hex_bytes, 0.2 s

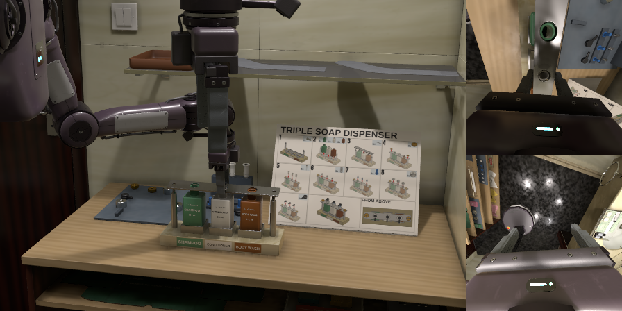R -25 185 758, 0 100 0, 15 0 -99, 110. L -24 556 1647, 2 99 17, 19 -17 97, 44. Base. Camera 721, 0 28 96, 100 -1 0

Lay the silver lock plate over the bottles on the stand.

7FC8027FF80080080000080680980B93A806808A85800800800
